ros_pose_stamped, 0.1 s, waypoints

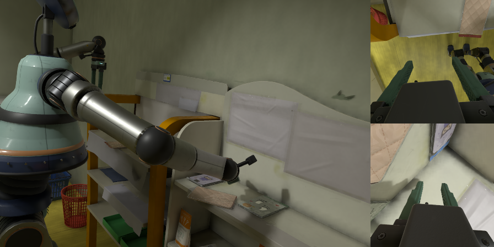R 606 -370 971, 79 49 -35, -3 61 79, 36. L 370 405 1186, 0 0 -100, 0 -100 0, 80. Camera -192 -1009 1321, 63 75 -18, 78 -62 11
right_pose: {position: {x: 0.6064, y: -0.3698, z: 0.9707}, orientation: {x: 0.186, y: 0.801, z: 0.402, w: 0.403}}
right_gripper: {position: 0.0364}
left_pose: {position: {x: 0.3698, y: 0.4049, z: 1.1857}, orientation: {x: 1.000, y: 0.000, z: 0.000, w: 0.000}}
left_gripper: {position: 0.0800}

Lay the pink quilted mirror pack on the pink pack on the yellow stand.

right_pose: {position: {x: 0.5980, y: -0.3748, z: 0.9746}, orientation: {x: 0.207, y: 0.773, z: 0.429, w: 0.419}}
left_pose: {position: {x: 0.3701, y: 0.4044, z: 1.1859}, orientation: {x: 1.000, y: 0.000, z: 0.000, w: 0.000}}
